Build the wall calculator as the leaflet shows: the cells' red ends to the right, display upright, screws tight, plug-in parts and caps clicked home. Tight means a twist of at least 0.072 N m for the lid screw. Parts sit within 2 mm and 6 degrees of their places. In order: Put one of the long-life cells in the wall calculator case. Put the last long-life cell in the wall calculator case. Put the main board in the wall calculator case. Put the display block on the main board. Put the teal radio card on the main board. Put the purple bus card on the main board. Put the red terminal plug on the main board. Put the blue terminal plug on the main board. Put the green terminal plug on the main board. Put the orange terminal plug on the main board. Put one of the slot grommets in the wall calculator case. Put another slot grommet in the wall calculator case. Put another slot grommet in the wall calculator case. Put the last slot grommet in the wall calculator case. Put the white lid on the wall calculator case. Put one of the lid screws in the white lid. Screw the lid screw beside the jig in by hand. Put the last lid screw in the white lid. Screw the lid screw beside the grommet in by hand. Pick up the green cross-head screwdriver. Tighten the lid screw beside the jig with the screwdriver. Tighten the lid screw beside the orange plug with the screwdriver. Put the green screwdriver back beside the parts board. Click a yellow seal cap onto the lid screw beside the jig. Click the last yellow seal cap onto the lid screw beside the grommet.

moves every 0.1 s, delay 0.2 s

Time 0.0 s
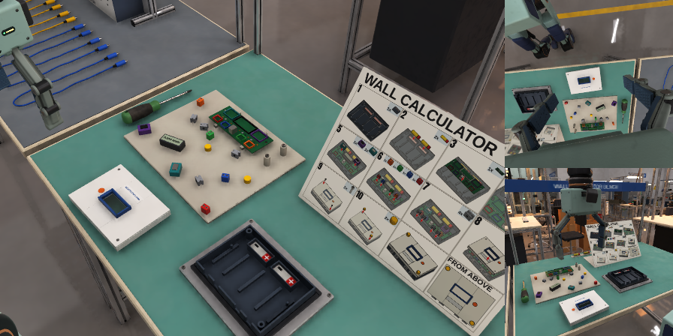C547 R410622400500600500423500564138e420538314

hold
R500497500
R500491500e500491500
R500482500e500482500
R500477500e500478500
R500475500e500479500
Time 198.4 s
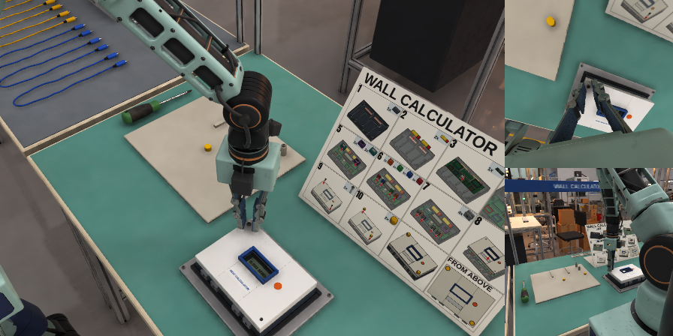C547 R499679387499600501599501486017e436549387

R500501499500446500500
R500500499500447500500
R500500499500445500500
R501500499501446500500
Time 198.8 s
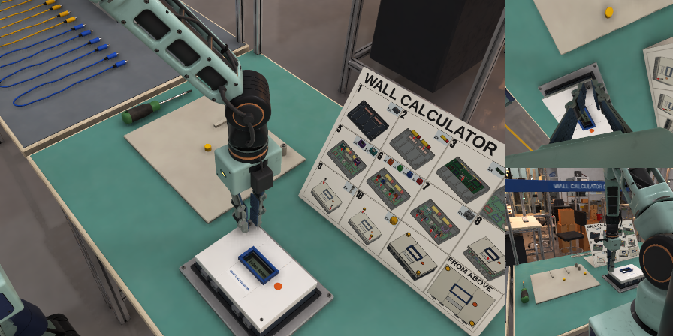C547 R499679387500600500578500562017e438546380

R500500500501446500500
R500501500500445500500
R500501500500445500500
R501500500500445500500
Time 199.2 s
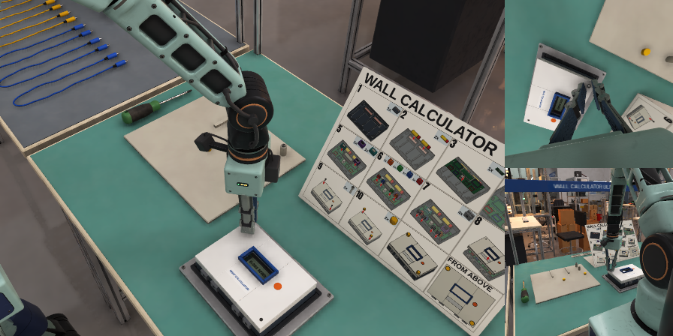C547 R499679387500600501507499600017e441544371

R502500500500445500500
R501501500500446500500
R500500500500446500500
R499501500500445500500
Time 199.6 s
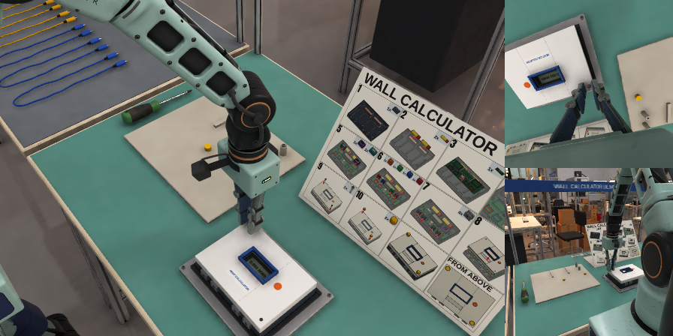C547 R499679387500600500431500573017e444544364

R500501500500446500500
R500501499500446500500
R500501499500447500500
R499501499500446500500
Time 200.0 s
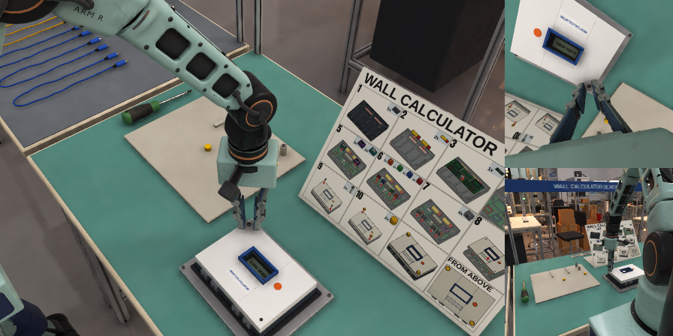C547 R499679387500600500400500499017e447545357

R500501500500445500500
R500500500500450500483
R500500500500472500500
R500500500500497500500
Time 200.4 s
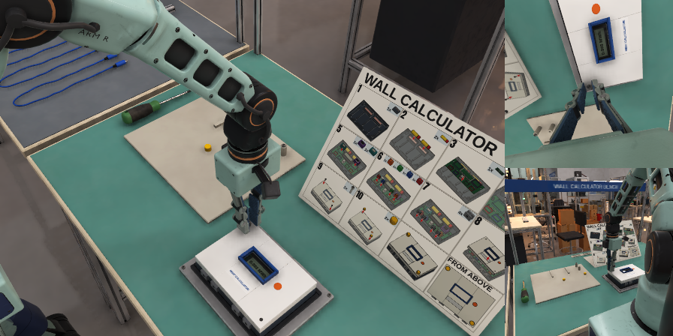C547 R499679387500600500432500427017e450546349

R500501500500525500500
R500501500500545500500
R500500500500553500500
R500500500500555500500
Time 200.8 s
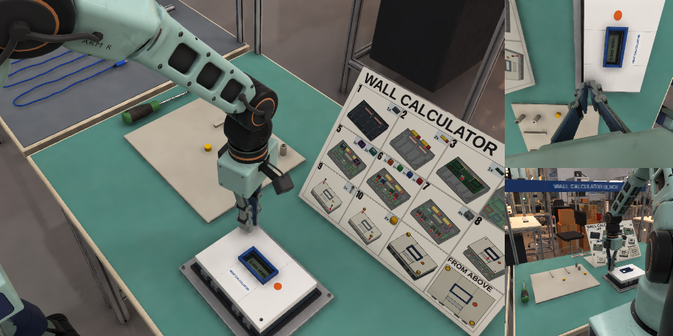C547 R499679387500600500439500421008e450547348

R500501500500554500500
R501501500500554500500
R501501500500554501500
R501501501500555501500
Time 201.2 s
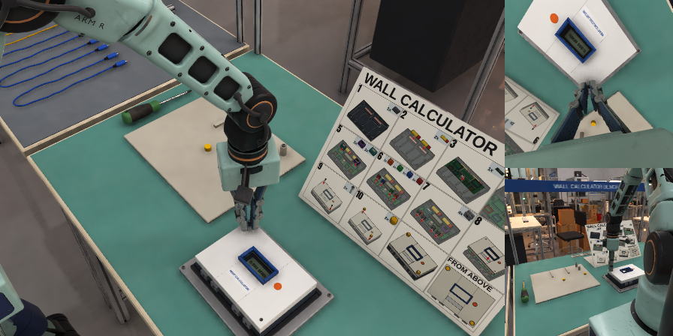C547 R499679387500600501400500490007e447545355

R501501501499554500500
R501501500499554500500
R501501500500555500500
R501501500500554500500
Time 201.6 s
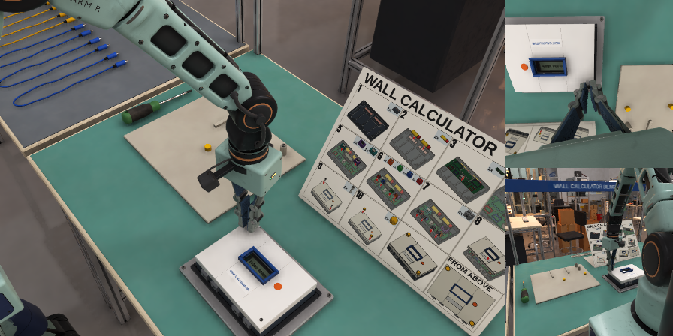C547 R499679387499600501424499565008e445544363

R501501500499553500500
R501501500499554500500
R501501500499554500500
R501501500500555499500
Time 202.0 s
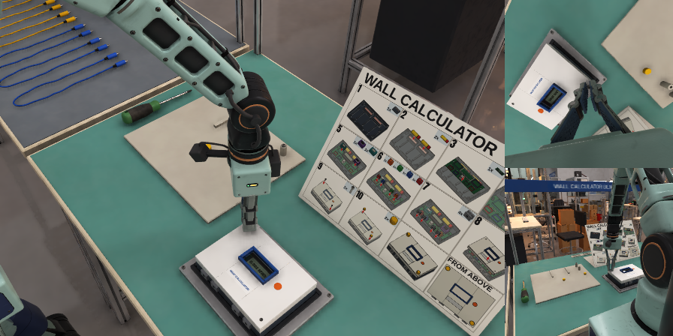C547 R498679387499600501497499600008e442545370

R501501500500554499500
R501501500499555500500
R501501500499555500500
R501501500499555500500
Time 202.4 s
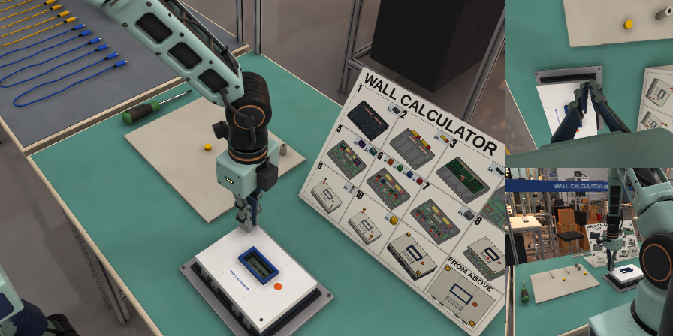C547 R498679387499600501571499571008e439546378

R501501500500554500500
R500501500500555500500
R500501500499554500500
R500501500499554500500
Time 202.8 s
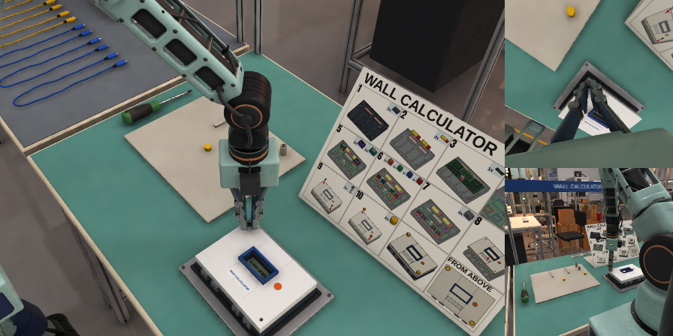C547 R499680387499600501600501496008e436548386

R500501500499553500500
R500501500500555500500
R500501500500555500500
R500501500500550500500
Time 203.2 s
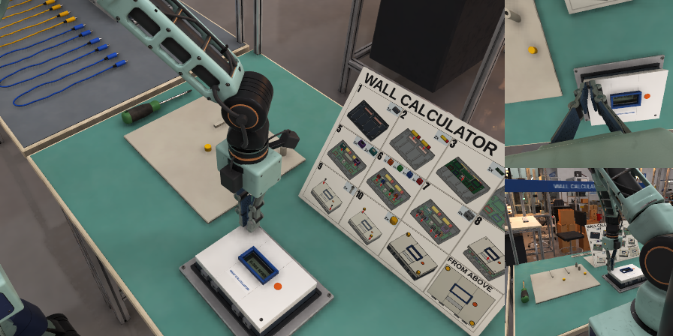C547 R499680387499600501566501425008e433552394

R500501500499532500500
hold
hold
R500501500500500500500
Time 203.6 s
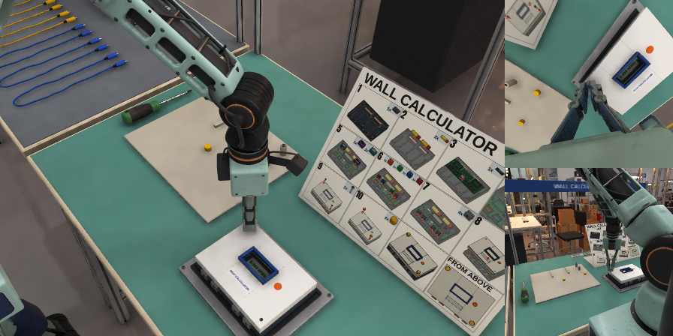C547 R499680387500600501503501400008e430556400

R500501500500500500515
R500501500500497500509
R500501500500491500500
R500501500500473500500
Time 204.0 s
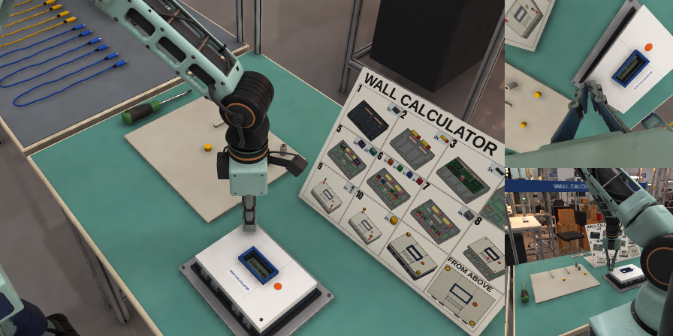C547 R499680387500600500502500400009e430556401

R500501499500455500500
R500501499500446500500
R501501500500445500500
R501501500500445500500
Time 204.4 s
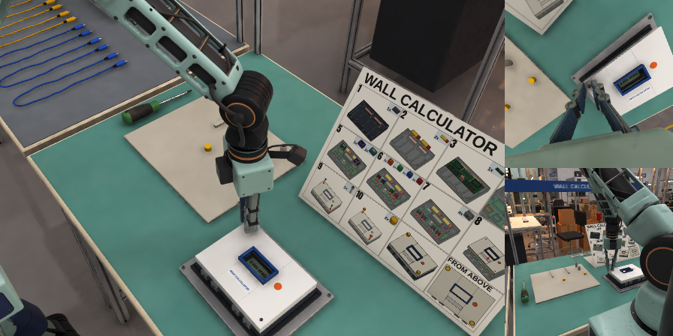C547 R498680387499600500539501408016e432554397

R501501500500445500500
R500501500500444500500
R500501499500445500500
R500501499500446500500
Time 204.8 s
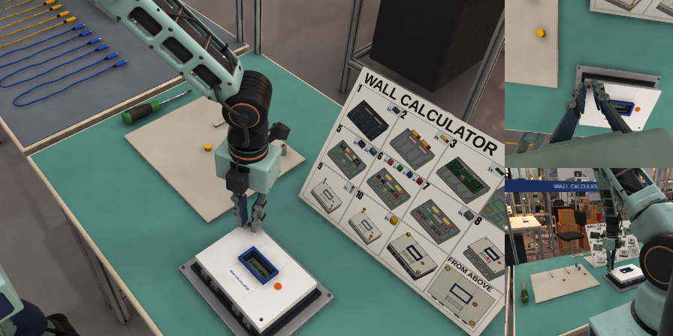C547 R499679387499600500594501465017e435550390

R500501499500445500500
R500501499500446500500
R500501499500446500500
R500501499500445500500
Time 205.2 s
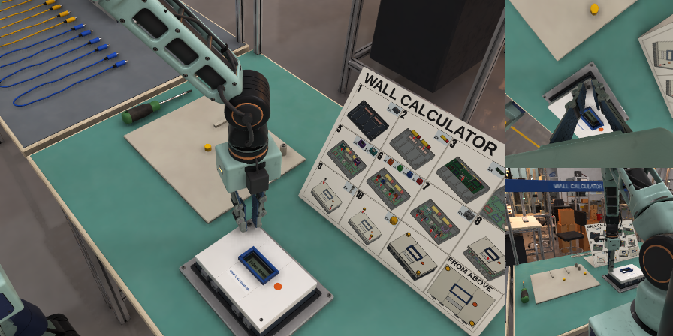C547 R499679387500600500589500546017e437547382

R501500499500446500500
R500500499500445501500
R500501500500445501500
R500501500501446500500
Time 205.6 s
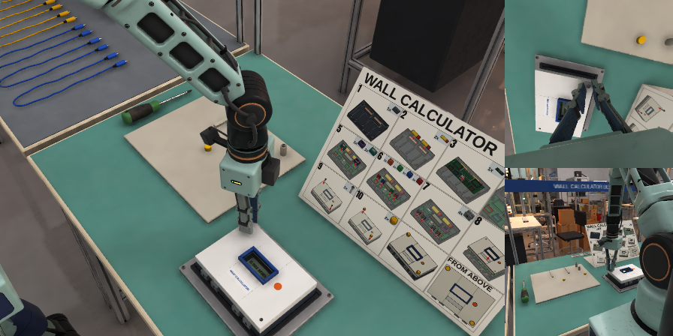C547 R499679387500600500527500596017e440545374

R499500500501446500500
R500500501500445500500
R501501501500446500500
R500500500500447500500
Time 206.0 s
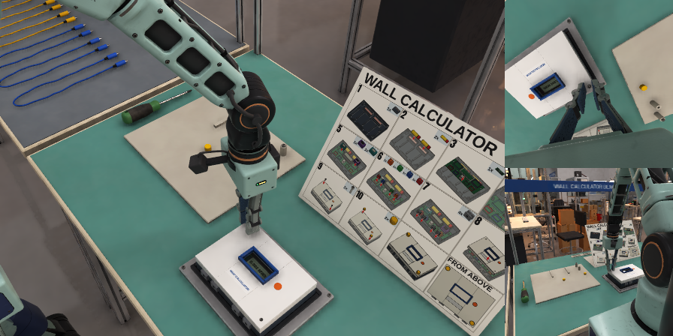C547 R498679387499600501448499585017e443544366

R500500499500445500500
R500501500500446500500
R500501500500446500500
R500501500500446500500
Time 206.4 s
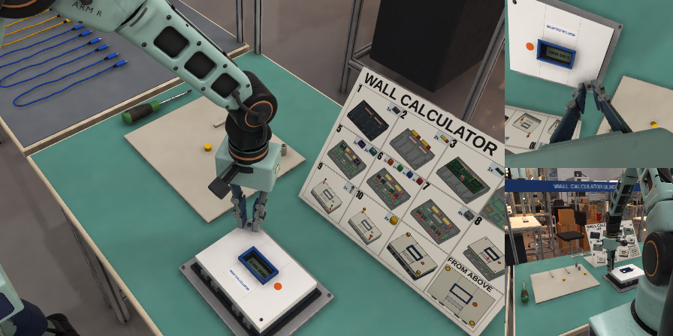C547 R499679387500600500402500520017e446545358

R500501499501446500500
R500500499501446500500
R500500499500449500483
R500501500500472500500
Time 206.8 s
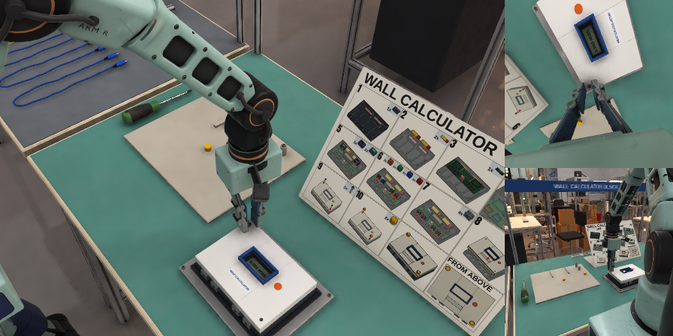C547 R499679387500600501418500443017e449546351

R500501501500497500500
R500500500500525500500
R500500501500545500500
R500500501500553500500
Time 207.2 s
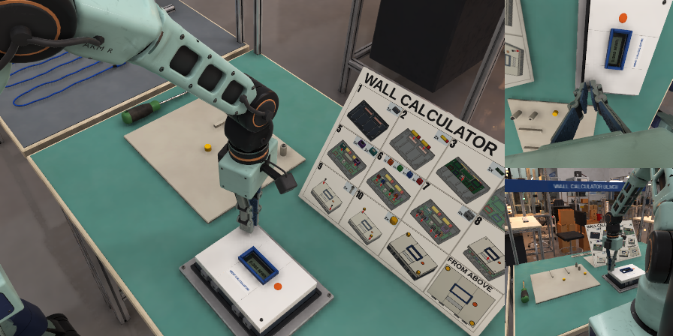C547 R499679387500600501450500413009e451547346

R500500501500554500500
R500500501500554500500
R500500500500555500500
R500500501500555501500
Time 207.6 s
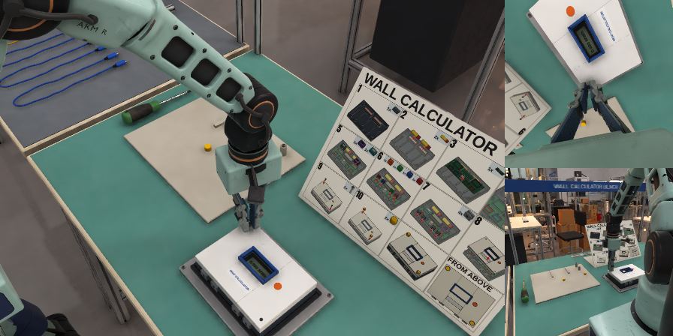C547 R499679387500600501405500469008e448545353

R501500501500555501500
R501500501499554500500
R501500501499553500500
R501500500500554500500
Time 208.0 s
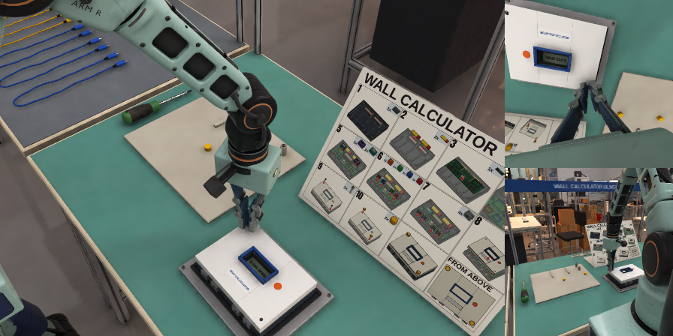C547 R498679387499600501413499550008e445544361

R501500500500555500500
R501500500500554500500
R501500500500554500500
R501500500500555500500
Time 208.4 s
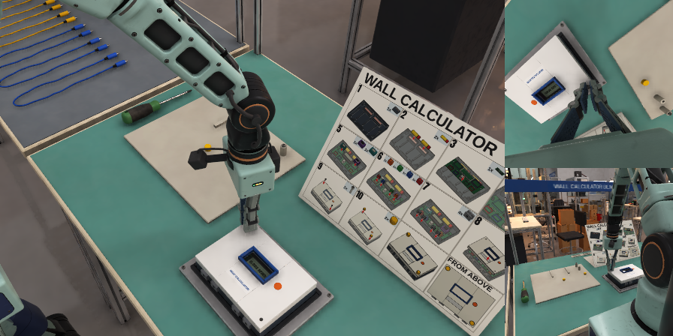C547 R498679387499600501477499597008e442544369

R501500500500555500500
R501500500500555500500
R501500499499554500500
R501500499499555500500
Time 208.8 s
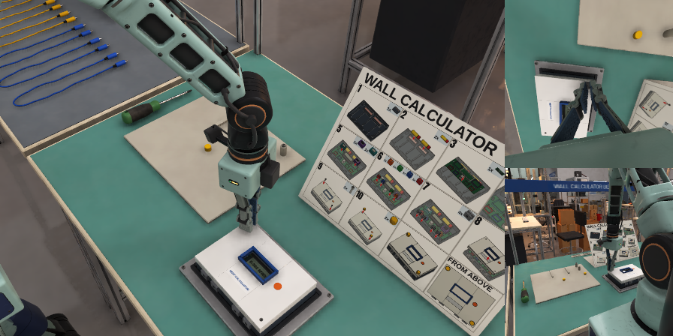C547 R498679387499600501555500583008e440545376

R501500499500555500500
R501500499500555500500
R500500499499554500500
R500500499499555500500
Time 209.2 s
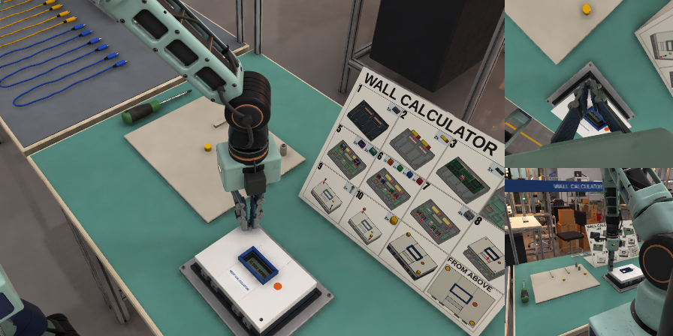C547 R498680387499600501599501517008e437548384

R500500499500554500500
R500501499500554500500
R500500499499554500500
R500501500499555500500
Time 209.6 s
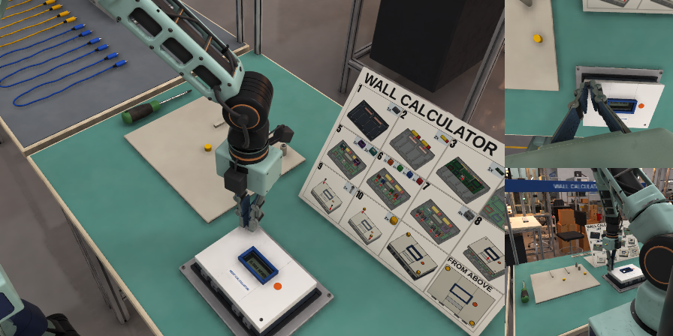C547 R499680387499600501579501439008e434551392

R500500500500551500500
R500500500500531500500
R499500500500511500500
R499500500500502500500
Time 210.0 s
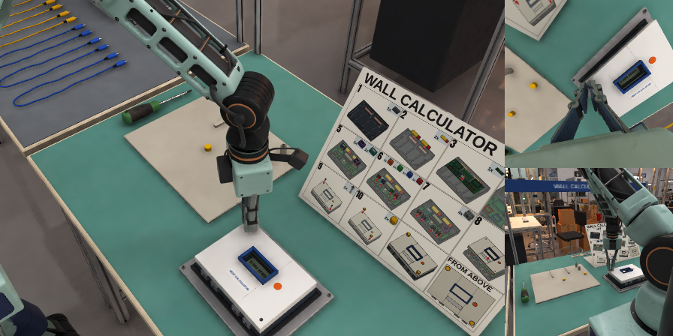C547 R499680387500600501512501401008e431556400

hold
hold
R500500500500500500514
R500500500500500500509
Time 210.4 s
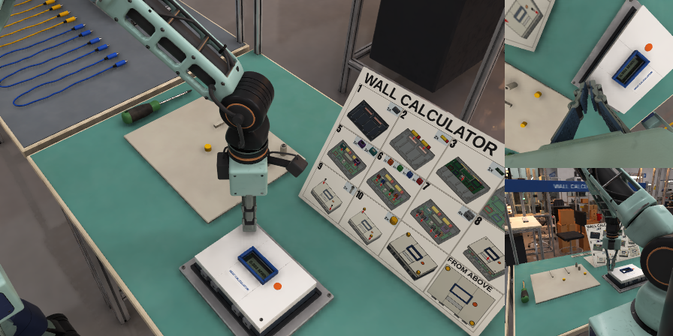C547 R499680387500600500502500400008e430556401

hold
hold
R500501500500499500500
R500501500500497500500
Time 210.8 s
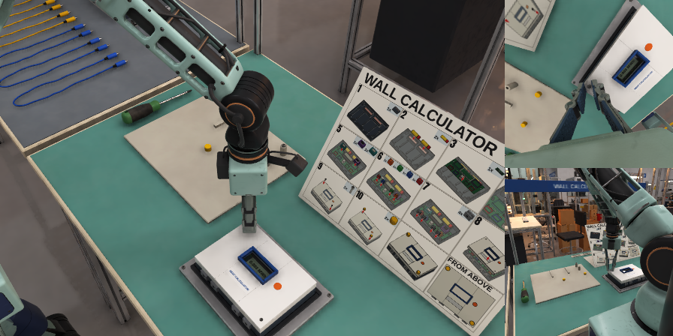C547 R499680387500600500501500400017e430556401

R500501500500491500500
R500501499500473500500
R501501499500455500500
R501501500500446500500
